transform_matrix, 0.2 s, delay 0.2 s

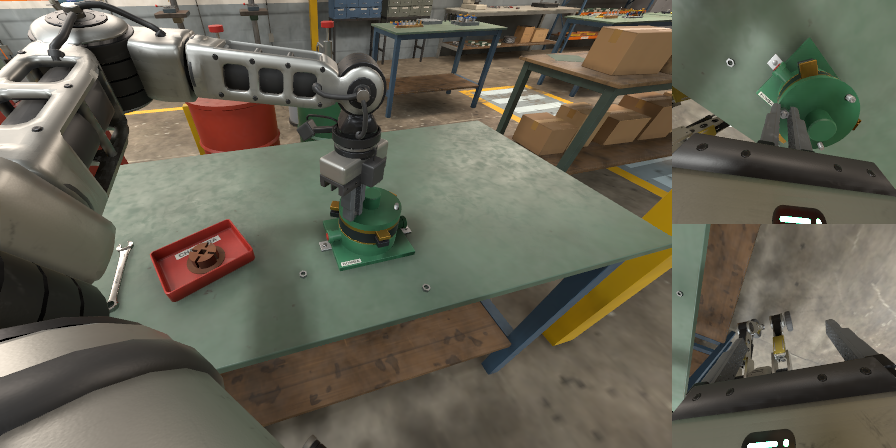R 342 -215 1067, 0 0 -100, 0 -100 0, 110. L 432 229 960, 1 0 -100, 99 -13 1, 12. Base. Head 34 43. Camera 109 46 1271, 61 41 -68, 56 -83 0
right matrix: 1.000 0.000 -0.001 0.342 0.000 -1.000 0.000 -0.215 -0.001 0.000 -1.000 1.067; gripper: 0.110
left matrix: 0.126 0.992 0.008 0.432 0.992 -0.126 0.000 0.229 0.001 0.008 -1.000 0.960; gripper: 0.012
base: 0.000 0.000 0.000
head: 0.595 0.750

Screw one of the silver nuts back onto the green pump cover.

right matrix: 1.000 0.000 -0.001 0.341 0.000 -1.000 0.000 -0.215 -0.001 0.000 -1.000 1.067
left matrix: 0.660 0.752 0.005 0.431 0.752 -0.660 0.002 0.229 0.005 0.003 -1.000 0.960; gripper: 0.000
